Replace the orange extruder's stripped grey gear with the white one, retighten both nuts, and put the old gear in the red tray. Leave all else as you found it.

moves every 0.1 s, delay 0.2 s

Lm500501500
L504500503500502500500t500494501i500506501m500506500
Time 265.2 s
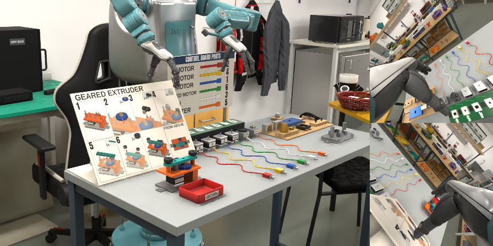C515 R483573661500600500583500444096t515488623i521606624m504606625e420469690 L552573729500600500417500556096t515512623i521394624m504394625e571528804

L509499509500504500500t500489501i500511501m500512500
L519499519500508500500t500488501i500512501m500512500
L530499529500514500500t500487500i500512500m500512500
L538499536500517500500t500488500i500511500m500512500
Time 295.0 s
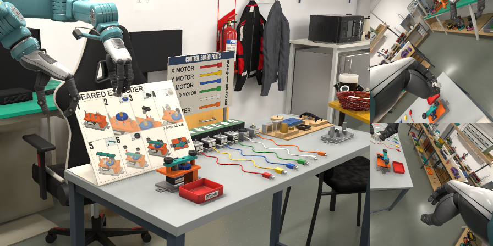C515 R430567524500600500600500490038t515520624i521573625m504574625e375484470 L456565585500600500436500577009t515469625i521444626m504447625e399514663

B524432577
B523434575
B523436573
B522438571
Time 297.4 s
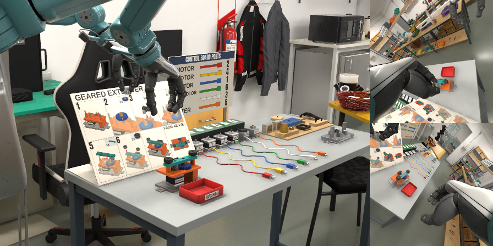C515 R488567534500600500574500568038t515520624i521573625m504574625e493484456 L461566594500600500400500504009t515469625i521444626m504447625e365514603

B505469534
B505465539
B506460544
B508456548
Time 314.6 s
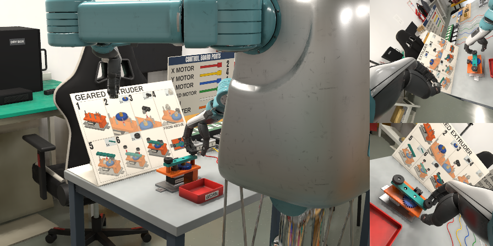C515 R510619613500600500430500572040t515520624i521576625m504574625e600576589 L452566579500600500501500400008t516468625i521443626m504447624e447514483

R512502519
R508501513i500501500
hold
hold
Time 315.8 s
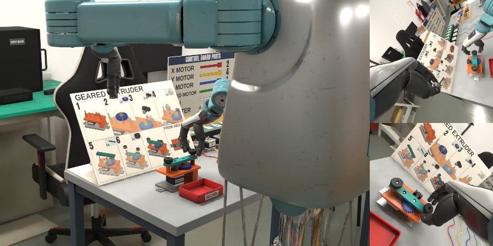C515 R508619615500600500430500571038t515520624i521573625m504574625e598576589 L452566579500600500501500400008t516468625i521443626m504447624e447514483

Rt500504500i500495500m500495500 Lt500490497m500501500
Ri500495500m500495500
Rt500504500i500495500m500495500
Rt500499500i500499500m500495500
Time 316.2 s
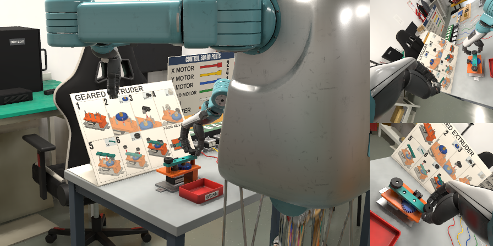C515 R508619615500600500430500571028t515525624i521567625m504567625e598576589 L452566579500600500501500400008t516468625i521443626m504447624e447514483

Rm500495500
Rt500502500i500498500m500500499
Rt500508499i499495499m500500499
Rt500509498i499494498m500499499
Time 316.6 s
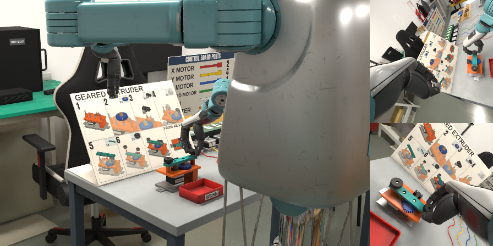C515 R508619615500600500430500571024t515525624i521565626m504562626e598576589 L452566579500600500501500400008t515468624i522444626m504446625e447514483

Rt500507498m500497499
R500500500500491500500t501507498i500494498e506494509
R500500500500474500500t501509498i500493498 Lt503490498
R500497501500469500500
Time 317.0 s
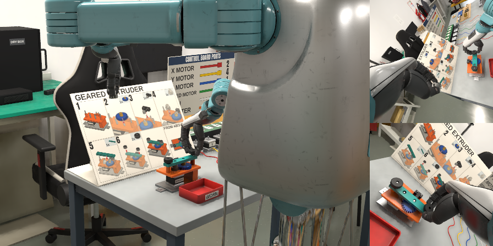C515 R508619615500600500430500571022t515527624i521564625m504563625e598576589 L452566579500600500501500400008t515468624i522444626m504446625e447514483

R500492501500478501500t501510498i500493498m500497499
R500486501500489501500t501511498i499492498m501496499
R501482501500495500500t501513497i499491497
R506481508500500500500t501508498i499494498m500497499
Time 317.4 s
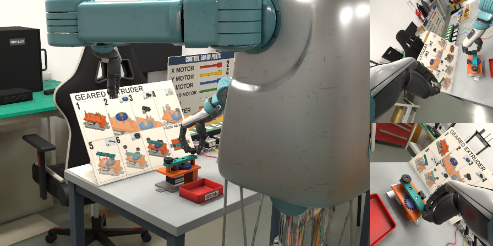C515 R508618615500600500410500544021t515527624i521563625m504562625e603571597 L452566579500600500501500400008t516468625i522444626m504447625e447514483

R513483520499506500500
R519490528499510500500
R521500531500512500500t501509498
R519516527500513500500
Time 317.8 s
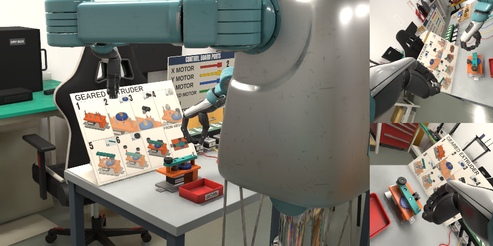C515 R511610619500600500410500543021t515526624i521563625m504562625e605568600 L452566579500600500501500400008t516468625i522444626m504447625e447514483

R515532522500514500500
R510544515500513499500
R505549509501511500500t501511498i500493498
R503547504501509500500t501512497i500492498m501497499
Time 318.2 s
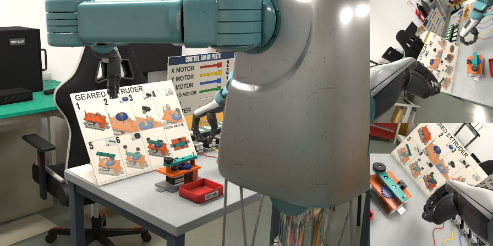C515 R518616630500600499419500559021t515526624i521563625m504562625e609568600 L452566579500600500501500400008t516468625i522444626m504447625e447514483

R501540500500508500500t501513497i500491498m501496499
R500530499500505500500
R500520500501502500500
R500511500t501511498i499493498m500497499
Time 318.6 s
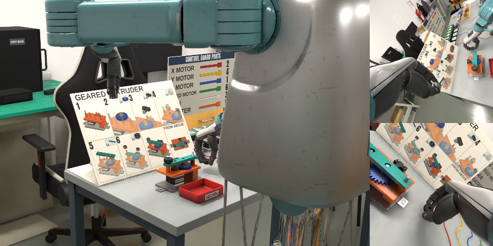C515 R520635633500600499429501570021t515527624i521563625m504562625e606574593 L452566579500600500501500400008t516468625i522444626m504447625e447514483

Rt501509498i499494498
R500501499
hold
R500500500
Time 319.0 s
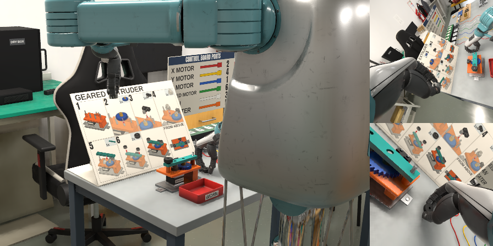C515 R520641633500600500430500571021t515527624i521563626m504562625e604575591 L452566579500600500501500400008t516468625i522444626m504447625e447514483

Rt501507499i500495499m500498499
Rt500502500i500498500m500499500
R500500500500501500500t500499500i500501500m500501500
Rt500499500i500501500m500502500
R500500500500500500500t500499500i500502500m500502500
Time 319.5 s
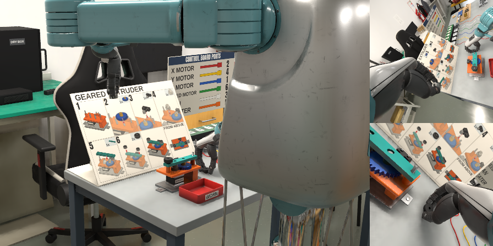C515 R520641633500600500430500571022t515526625i522563626m504562625e604575591 L452566579500600500501500400008t516468625i522444626m504447625e447514483

Rt500498500i500503500m500503500
R500499500t500495500i500507500m500507500
R500493500t500494500i500508500m500509500e503497505
R500484500t500497500
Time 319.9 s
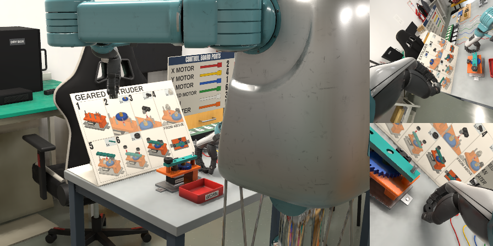C515 R520641633500600500430500572026t515524625i522566626m504565626e604575591 L452566579500600500501500400008t516468625i522444626m504447625e447514483

R499469500
R497458498
R493452492
R488453486
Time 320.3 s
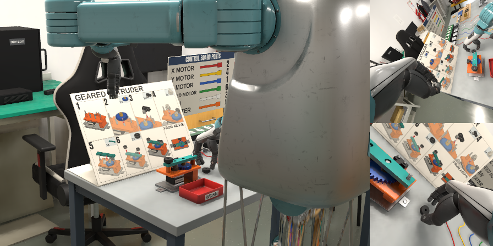C515 R520634633500600500430500572039t515520625i522573626m504573626e606574593 L452566579500600500501500400008t516468625i522444626m504447625e447514483

R480460477
R473469470
R468480464
R466490461e468504489
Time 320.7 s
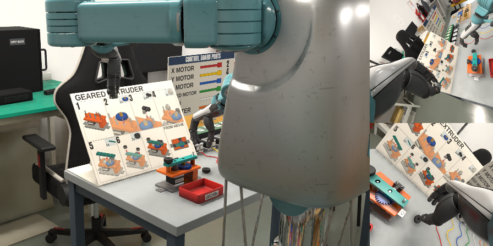C515 R515615627500600500430500572039t515520625i522574626m504574626e604572595 L452566579500600500501500400008t516468625i522444626m504447625e447514483

R465497460
R466502461
R468507463
R472511468
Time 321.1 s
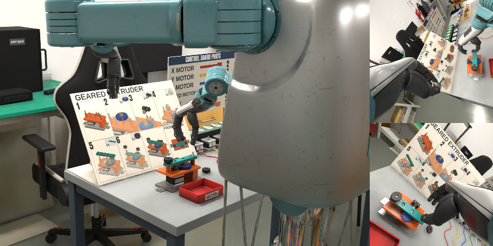C515 R501609611500600500430500572039t515520625i522574626m504574626e591574590 L452566579500600500501500400008t516468625i522444626m504447625e447514483

R481516479
R491520489
R497518496
R500514499
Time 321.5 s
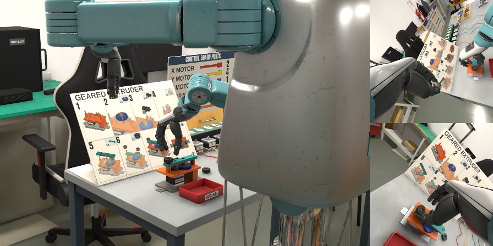C515 R490614597500600500430500572039t515520625i522574626m504574626e580575582 L452566579500600500501500400008t516468625i522444626m504447625e447514483

R500508500
hold
hold
hold
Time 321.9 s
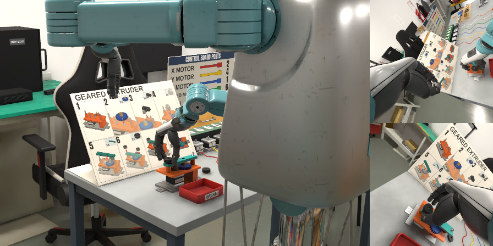C515 R490620597500600500430500572039t515520625i522574626m504574626e580576580 L452566579500600500501500400008t516468625i522444626m504447625e447514483

hold
R505499495
R508498489
R502498484
R494499481e493500494
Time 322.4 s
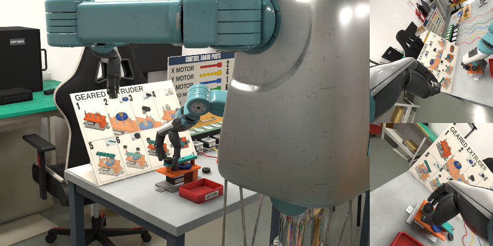C515 R491620595500600500430500572039t515520625i522574626m504574626e581576580 L452566579500600500501500400008t516468625i522444626m504447625e447514483

R494500478i499498499m501496499
R501500480m501491498
R511500487m501489498
R518501497m500488497
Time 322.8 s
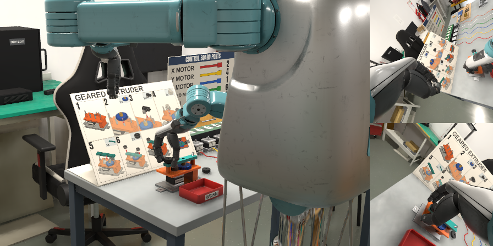C515 R489619588500600500430499572043t515520625i521573625m504582627e580577578 L452566579500600500501500400008t516468625i522444626m504447625e447514483

R522501508m499490497
R524501517m499494498
R519502522m499500501
R512502524m499503502
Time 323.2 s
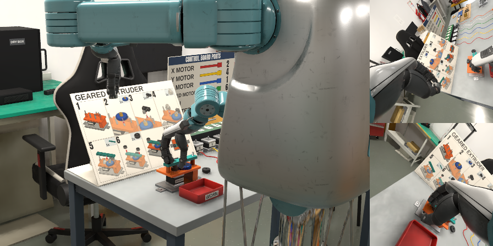C515 R496619587499600500430499571035t515520625i521573625m505566623e585579577 L452565579500600500501500400008t516468625i522444626m504447625e447514483

R503502522m499505502
R494501516i500507502m500505501
R485500505i501505501
R480499496
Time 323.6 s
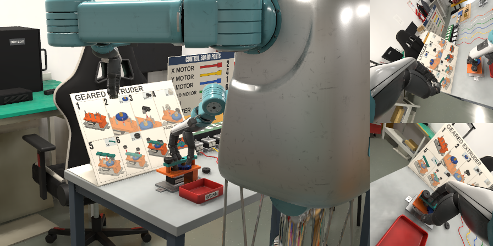C515 R500619596500600500430500572036t515520625i521571625m504571625e591579581 L452566579500600500501500400008t516468625i522444626m504447625e447514483

R478499487
R479499480i501499500
R486500478i501495500
R494500477i500496500e494501493
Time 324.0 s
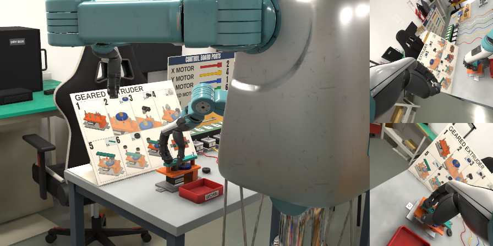C515 R492619594500600500431500572041t515520625i521579626m504575625e583577580 L452566579500600500501500400008t516468625i522444626m504447625e447514483

R504501481m500492499
R513501489m500490499
R520501499m500490498
R524501509m499491498
